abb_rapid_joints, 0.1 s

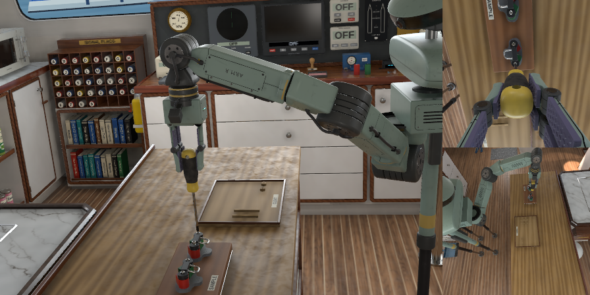R joints -61 124 82 68 60 109 -93, 732 189 247, 0 0 -100, 98 -19 0, 31. Torso joints 619. Base. Camera 584 1419 685, 6 -95 -31, -100 -4 -7
MoveAbsJ [-61.1,123.8,81.7,68.2,60.4,108.8,-93.4], vmax, fine, tool0;
g_MoveTo 31.1;
Set_torso [618.6];
Set_base [0.0,0.0,0.0];

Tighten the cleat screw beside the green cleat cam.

MoveAbsJ [-61.3,122.5,80.7,69.1,61.5,108.9,-101.2], vmax, fine, tool0;
g_MoveTo 0.0;
Set_base [-0.2,0.0,0.0];
